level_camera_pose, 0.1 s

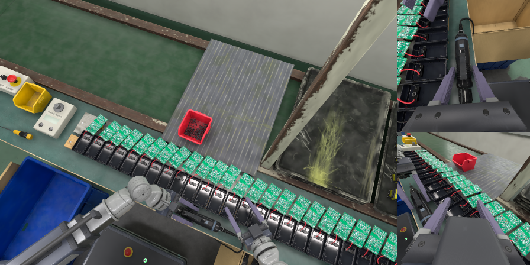R 103 919 114, -37 44 82, 91 0 41, 66. L -51 987 89, 63 73 -27, -40 0 -92, 42. Camera 987, -3 92 38, 100 3 0
R526730278463544582591500541066 L487747272563573473460500408042

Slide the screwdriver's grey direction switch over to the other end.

L487747272563573473460500408005
